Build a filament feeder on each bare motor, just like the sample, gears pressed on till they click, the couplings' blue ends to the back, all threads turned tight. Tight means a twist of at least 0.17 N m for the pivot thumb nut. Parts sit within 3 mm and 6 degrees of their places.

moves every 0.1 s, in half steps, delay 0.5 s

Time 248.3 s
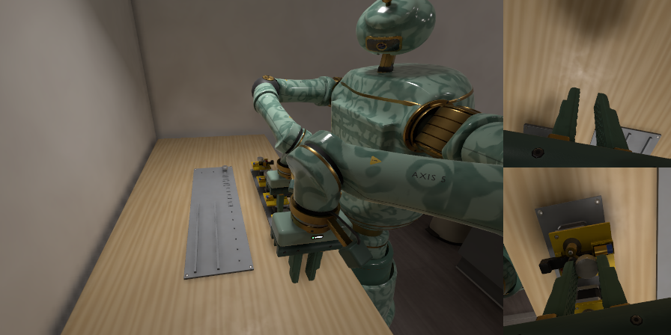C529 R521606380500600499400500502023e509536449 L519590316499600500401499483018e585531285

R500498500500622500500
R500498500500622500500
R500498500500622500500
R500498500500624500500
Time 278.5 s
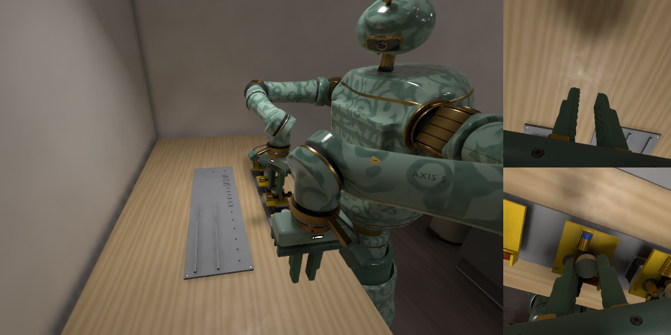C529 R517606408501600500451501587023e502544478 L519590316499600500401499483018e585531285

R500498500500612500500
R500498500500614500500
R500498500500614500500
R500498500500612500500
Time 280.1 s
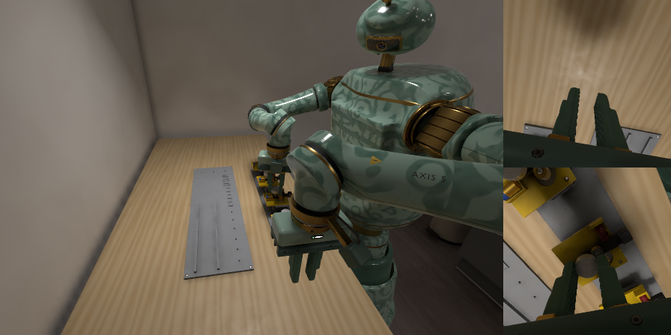C529 R516606408500600500598500480032e505564478 L519590316499600500401499483018e585531285

R502498501500390500500
R502498501500386500500e494468499
R502498501500386500500
R501500503500386500500
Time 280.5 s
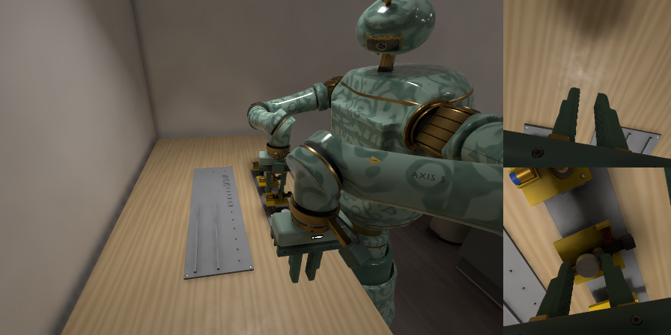C529 R516606408500600499599500514032e504561479 L519590316499600500401499483018e585531285

R499498502500386500500
R500498500500384500500
R502498501498386499500
R502500501498386499500
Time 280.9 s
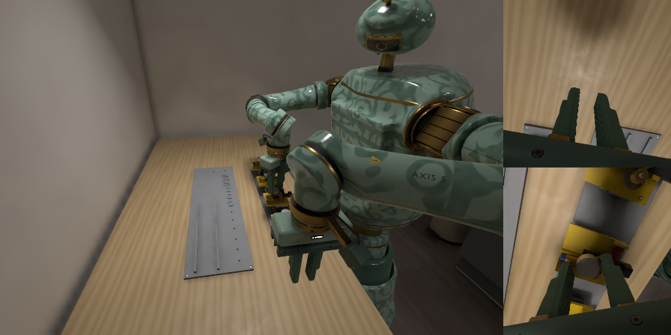C529 R516606408500600500558500581032e503554479 L519590316499600500401499483018e585531285

R501500503500388500500
R500498500500384500500
R500498500500384500500
R500498500500388500500
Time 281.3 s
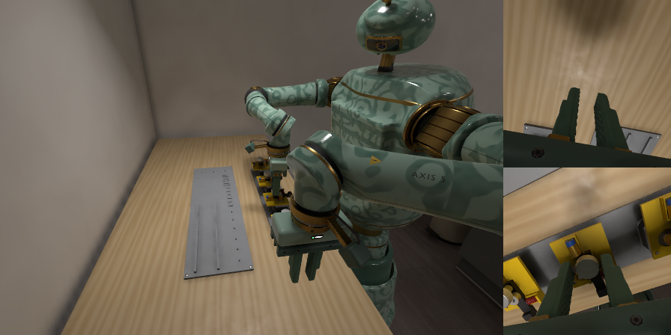C529 R516606408500600499480501598032e502546479 L519590316499600500401499483018e585531285

R502498501500388500500
R502498501500388500500e502480496
R500498500500386500500
R500500500498386499500
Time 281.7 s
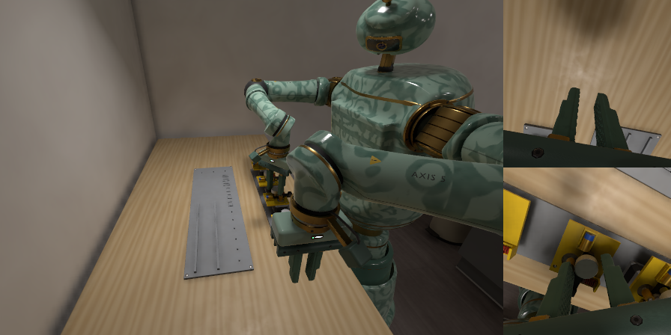C529 R516606408501600500415501552032e502539478 L519590316499600500401499483018e585531285

R500500500498384499500
R502500501500386500500
R502498501500388500500
R500498500500384500500
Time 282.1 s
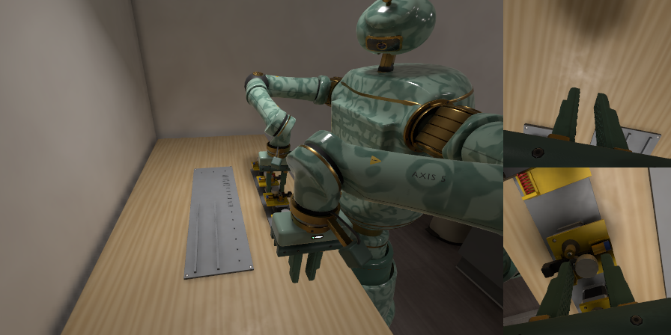C529 R517606408500600500403500474032e502534476 L519590316499600500401499483018e585531285

R500498500500384500500
R500498500500390500500
R502500501500406500500
R500500500500432500468
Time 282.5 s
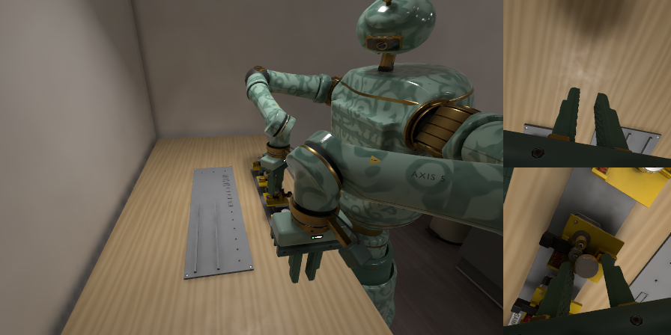C529 R517606408500600499453499412032e503529475 L519590316499600500401499483018e585531285

R502498501500486500500
R502498501500538500500
R502498501500580500500
R502498501500602500500
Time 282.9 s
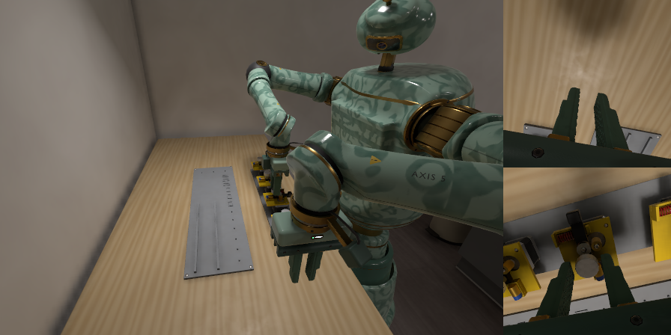C529 R516606408500600499528499404032e504524474 L519590316499600500401499483018e585531285

R502498501500612500500
R502498501500616500500
R502498501500614500500e494528511
R502498501500614500500
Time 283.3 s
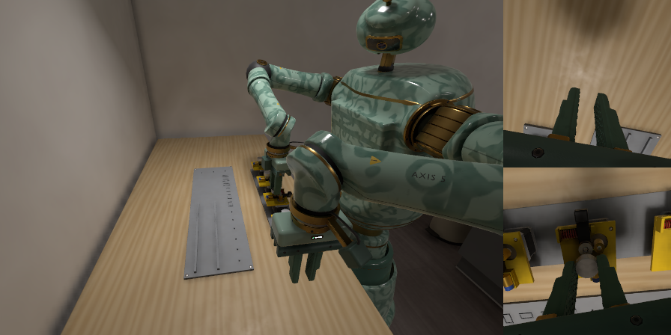C529 R516606408500600499512499401023e504525474 L519590316499600500401499483018e585531285

R500498500500614500500
R500498500500614500500
R500498500500614500500
R500498500498614499500
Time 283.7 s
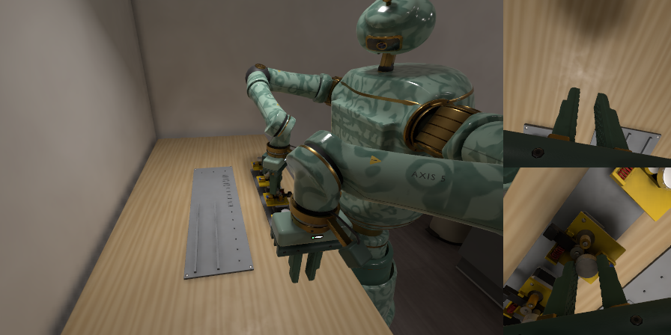C529 R516606408500600499436499423023e503530476 L519590316499600500401499483018e585531285

R500498500498616499500
R500498500500614500500
R500498500500614500500
R500498500500614500500
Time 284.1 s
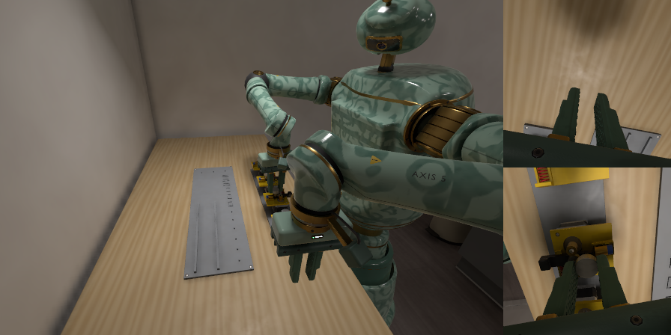C529 R517606408500600500400500494023e502535477 L519590316499600500401499483018e585531285

R500498500500614500500
R500498500500614500500
R500498500500616500500
R500498500500616500500
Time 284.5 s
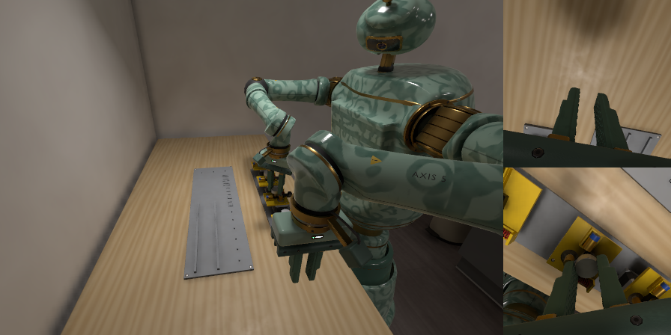C529 R517606409500600500427501569023e502541478 L519590316499600500401499483018e585531285

R500498500500614500500e505542503
R500498500500614500500
R500498500500614500500
R500498500500616500500
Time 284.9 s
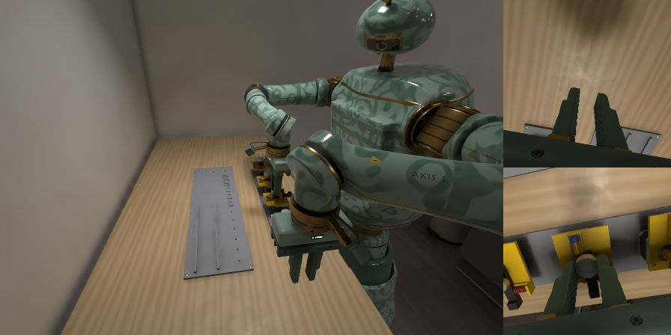C529 R517606408501600499500501600023e502547479 L519590316499600500401499483018e585531285

R500498500500614500500
R499498502498610499500
R499498502498592499500
R499498502500572500500
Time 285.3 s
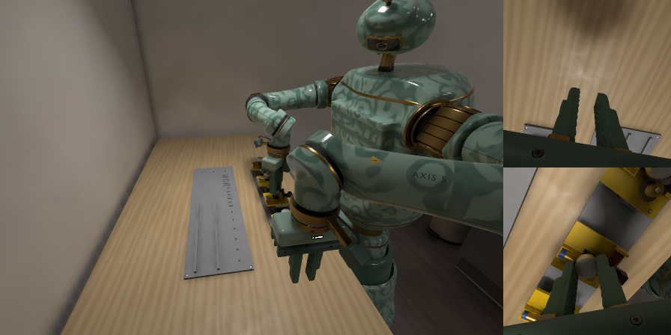C529 R517606408500600500574500568023e503556479 L519590316499600500401499483018e585531285

R500498500500538500500
R500498500500514500500
hold
hold
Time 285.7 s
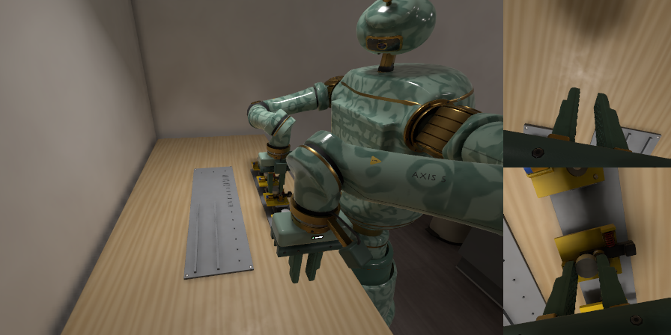C529 R516606408500600499600500497023e505563479 L519590316499600500401499483018e585531285

R499498502500498500510
R499498502500492500509
R499498502500472500500
R502500501500450500500
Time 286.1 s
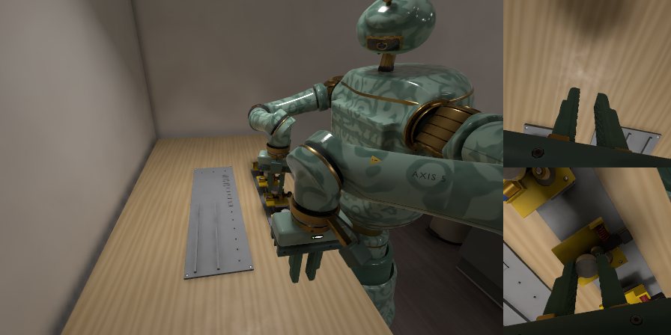C529 R516606409500600499598500480023e506564478 L519590316499600500401499483018e585531285

R504500500500420500500
R503500499500398500500
R502498501500388500500
R502498501500386500500
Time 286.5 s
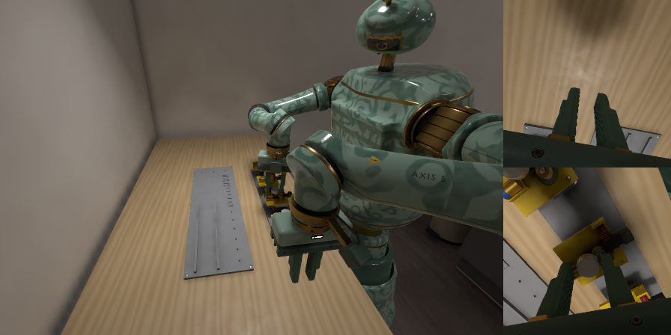C529 R516606409500600499599500487032e505563479 L519590316499600500401499483018e585531285

R502498501500386500500
R502498501500386500500
R502500501500388500500
R502500501500386500500e496472498
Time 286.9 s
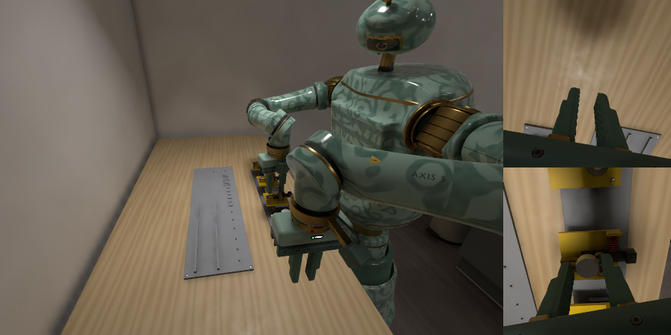C529 R516606408500600499586500551032e504557479 L519590316499600500401499483018e585531285

R499498502500386500500
R499498502500386500500
R500498500500386500500
R502500501500386500500
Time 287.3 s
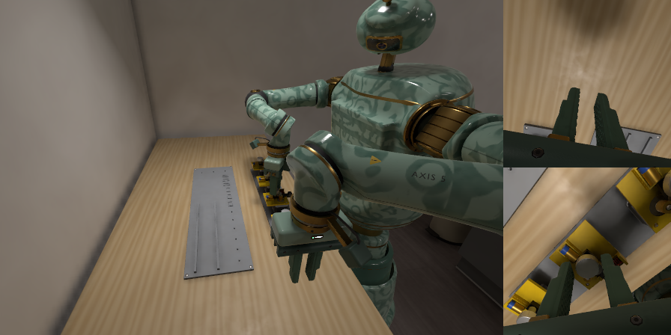C529 R517606408501600499522500598032e502549479 L519590316499600500401499483018e585531285

R502498501498386499500
R502498501498386499500
R500498500500386500500
R500500500500386500500
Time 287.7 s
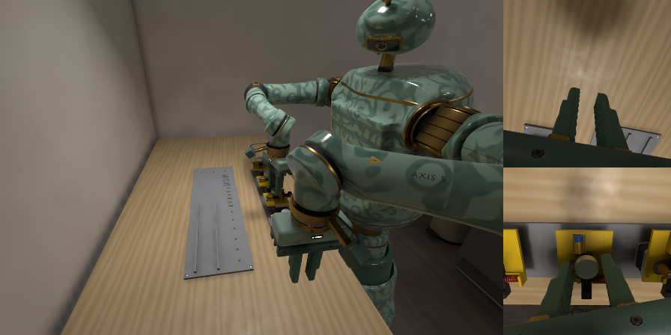C529 R516606408500600500443500582032e502542478 L519590316499600500401499483018e585531285

R500498500500388500500
R499498502500386500500
R502500501500386500500
R502498501500386500500
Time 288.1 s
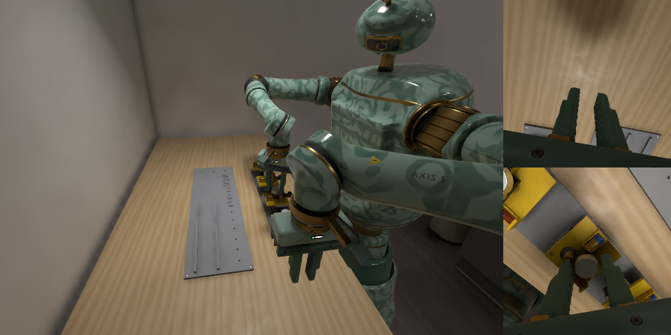C529 R517606408500600500401500514032e502536477 L519590316499600500401499483018e585531285

R500498500500386500500
R500498500498386499500
R500500500500384500500
R502500501500388500500
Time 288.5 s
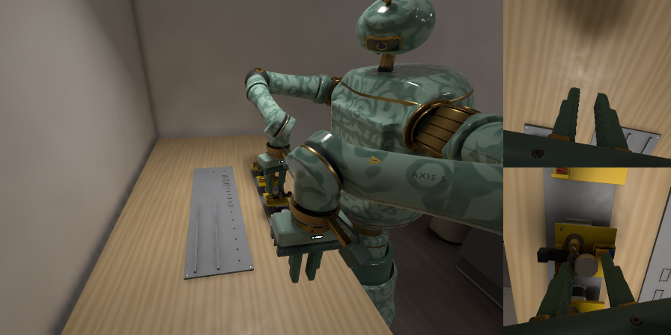C529 R516606408500600500422500438032e503530476 L519590316499600500401499483018e585531285

R502498501500406500500
R503498499500436500468
R500500500500488500500e498506504
R500500500500540500500
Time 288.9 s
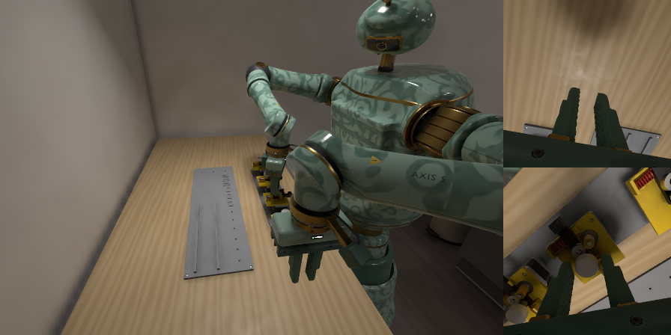C529 R516606408500600499492499400032e504526474 L519590316499600500401499483018e585531285

R499500502500584500500
R499500502500608500500
R500500500500622500500
R500500500500622500500
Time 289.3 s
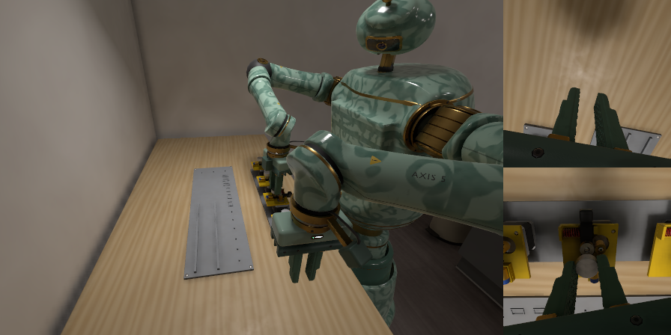C529 R517606408500600499536499407023e504524474 L519590316499600500401499483018e585531285

R500500500500622500500
R500500500500622500500
R500500500500622500500
R500500500500620500500
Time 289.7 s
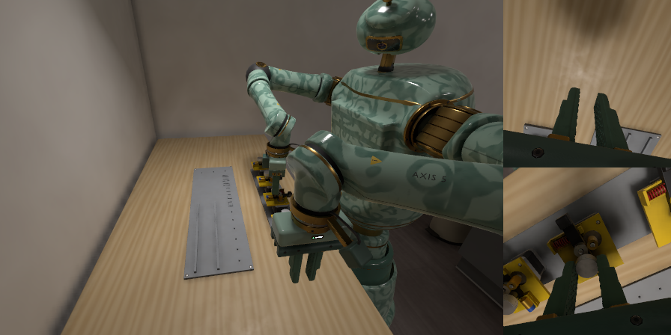C529 R517606408500600499467499406023e503528475 L519590316499600500401499483018e585531285

R500500500500624500500
R500500500498622499500
R500500500498622499500
R500500500500622500500
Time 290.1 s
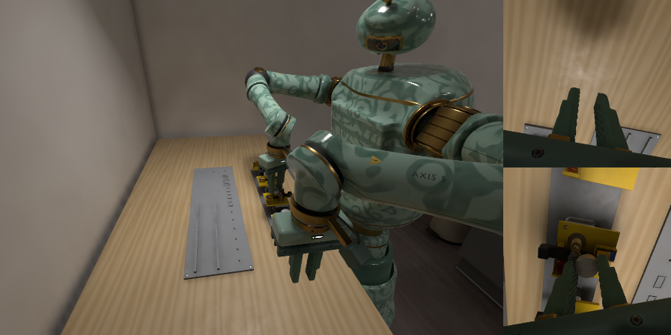C529 R517606408500600499407500464023e502532476 L519590316499600500401499483018e585531285

R500500500500622500500
R500500500500624500500e501542507
R500500500500624500500
R500500500498620499500
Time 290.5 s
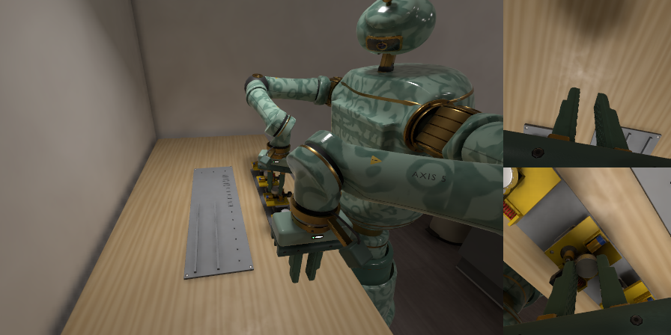C529 R517606408500600499413500549023e502538478 L519590316499600500401499483018e585531285

R500500500498622499500
R500500500500622500500
R500500500500624500500
R500500500500624500500
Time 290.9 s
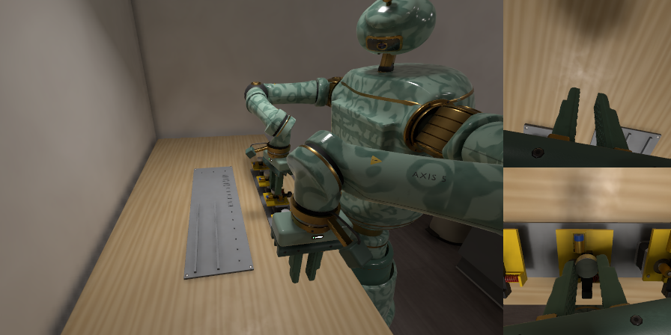C529 R517606408500600500482500598023e502546478 L519590316499600500401499483018e585531285

R501500498500622500500
R501500498500620500500
R500500500500604500500
R500500500500578500500
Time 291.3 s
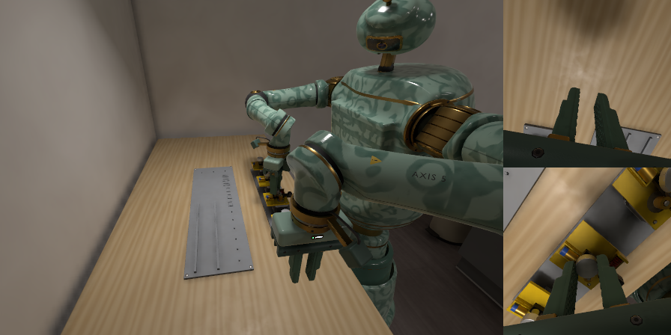C529 R516606409500600499564500577024e503553479 L519590316499600500401499483018e585531285

R500502500500548500500
R500502500500528500500
R500502500500514500500
R500502500500508500500
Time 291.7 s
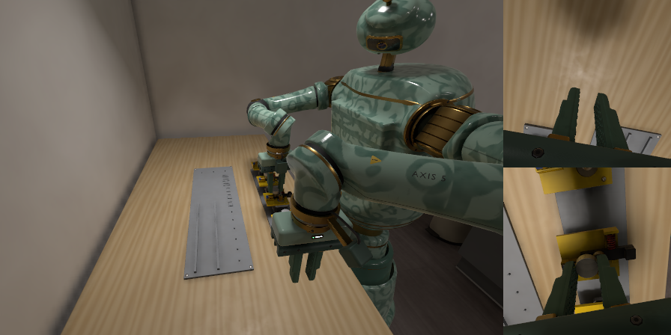C529 R516606409500600499600500506024e505561479 L519590316499600500401499483018e585531285

hold
hold
R500500500500500500510
hold
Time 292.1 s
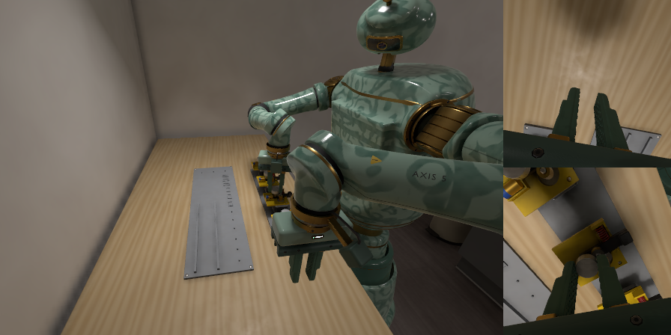C529 R516606409500600499598499481023e505563479 L519590316499600500401499483018e585531285

hold
hold
hold
R500500500
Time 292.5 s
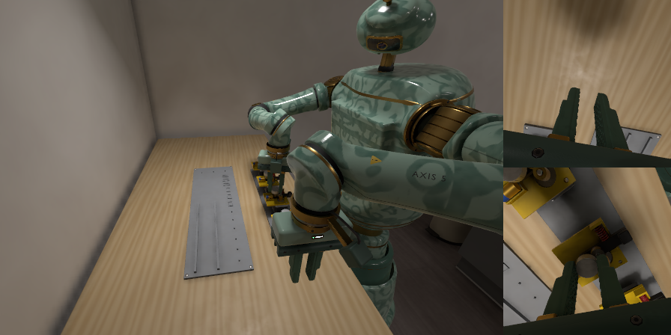C529 R516606409500600499598499480033e505563479 L519590316499600500401499483018e585531285

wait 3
R502480501
R499458506
R493434521
R486424543
